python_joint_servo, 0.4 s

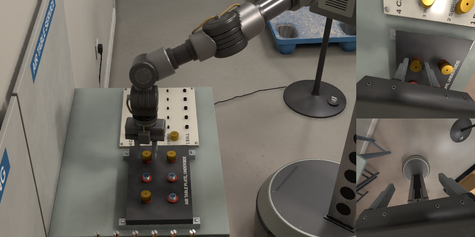R joints 122 10 -84 137 -73 29 -137, 310 -65 1236, 0 0 -100, 0 -100 0, 110. L joints 51 77 -78 39 -66 15 -3, 297 804 917, 0 0 -100, -84 -54 0, 36. Torso joints 868. Camera -546 1775 2088, 47 -62 -63, -80 -60 1
right.servo_j([2.133, 0.174, -1.468, 2.386, -1.269, 0.512, -2.391])
right.gripper.move(0.110)
left.servo_j([0.882, 1.337, -1.358, 0.682, -1.148, 0.253, -0.045])
left.gripper.move(0.036)
torso.move(0.868)

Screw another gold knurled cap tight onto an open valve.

right.servo_j([2.132, 0.174, -1.469, 2.385, -1.269, 0.511, -2.391])
left.servo_j([0.772, 1.313, -1.118, 0.619, -1.224, 0.151, 0.777])
